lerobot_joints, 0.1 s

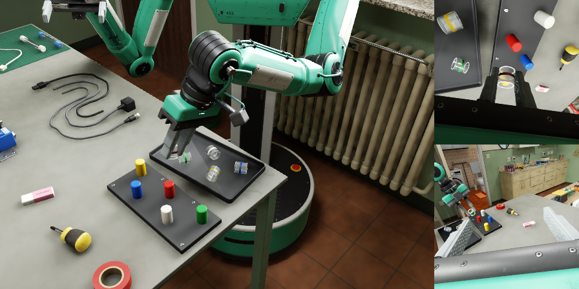R joints -3 21 47 144 -108 70 -20, 442 -406 252, 95 30 -7, 31 -95 9, 110. L joints 59 -10 -34 66 38 -97 -83, 704 -126 101, 16 -38 -91, 77 -53 36, 24. Torso joints 657. Camera 1298 46 614, -77 -11 -63, -14 99 0
{"right_j1.pos": -3.2, "right_j2.pos": 21.2, "right_j3.pos": 47.3, "right_j4.pos": 143.6, "right_j5.pos": -108.2, "right_j6.pos": 70.5, "right_j7.pos": -20.3, "right_grip.pos": 100, "left_j1.pos": 58.5, "left_j2.pos": -10.3, "left_j3.pos": -33.8, "left_j4.pos": 66.3, "left_j5.pos": 37.8, "left_j6.pos": -96.8, "left_j7.pos": -82.5, "left_grip.pos": 22, "t1.pos": 656.9}

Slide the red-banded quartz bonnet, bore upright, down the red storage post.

{"right_j1.pos": -3.2, "right_j2.pos": 21.2, "right_j3.pos": 47.3, "right_j4.pos": 143.6, "right_j5.pos": -108.1, "right_j6.pos": 70.5, "right_j7.pos": -20.3, "right_grip.pos": 100, "left_j1.pos": 60.0, "left_j2.pos": -11.6, "left_j3.pos": -30.4, "left_j4.pos": 60.5, "left_j5.pos": 39.5, "left_j6.pos": -96.5, "left_j7.pos": -78.8, "left_grip.pos": 18, "t1.pos": 656.8}
